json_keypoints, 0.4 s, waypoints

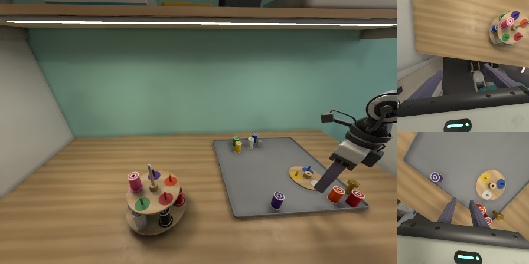R 323 -500 107, 10 3 -99, 24 -97 0, 42. L 370 269 298, 0 0 -100, 0 -100 0, 128. Base. Head -20 30. Camera 155 -31 472, 81 -29 -50, -34 -94 0
{"right": {"points": [311.0, -503.4, 226.4, 315.6, -469.7, 107.1, 330.7, -530.0, 106.9]}, "left": {"points": [369.8, 269.4, 417.5, 369.9, 195.2, 297.6, 369.8, 343.2, 297.4]}, "base": [0.0, 0.0, 0.000], "head": [-0.346, 0.523]}

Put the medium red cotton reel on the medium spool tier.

{"right": {"points": [277.7, -627.0, 204.8, 277.0, -596.1, 84.8, 278.2, -658.2, 84.8]}, "left": {"points": [369.9, 269.5, 416.8, 370.0, 195.4, 296.9, 369.8, 343.4, 296.8]}, "head": [-0.344, 0.524]}
